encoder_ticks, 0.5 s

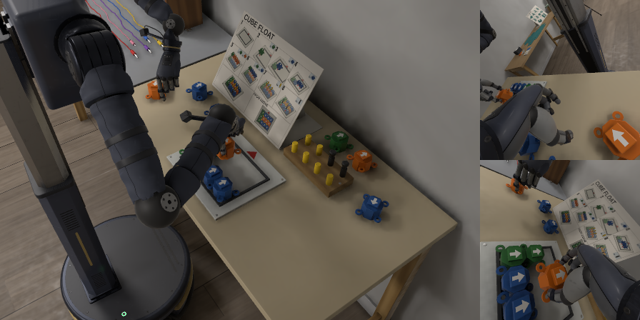R joints -5 51 -22 122 52 -55 -15, 377 -207 117, 0 0 -100, 64 77 0, 34, tips 15 12 125, 15 77 125, 6 45 64, -10 42 57, -22 41 52. L joints 70 46 -110 103 109 -52 -92, 340 144 88, 1 -1 -100, 67 74 0, 41, tips 15 -8 124, 15 -85 125, 6 -44 74, -10 -40 66, -22 -39 60. Torso joints 884. Camera -74 -1062 1089, 34 58 -74, 86 -51 0
1986,2628,1802,3441,2642,1421,1879,34,15,12,125,15,77,125,6,45,64,-10,42,57,-22,41,52,2841,2569,791,3217,3294,1455,1006,41,15,-8,124,15,-85,125,6,-44,74,-10,-40,66,-22,-39,60,884

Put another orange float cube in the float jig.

1992,2604,1791,3444,2610,1411,1901,19,16,20,123,16,69,124,6,45,64,-10,42,57,-21,41,52,2871,2600,752,3164,3269,1225,639,41,15,-8,124,15,-84,125,6,-44,73,-10,-40,66,-21,-39,59,885
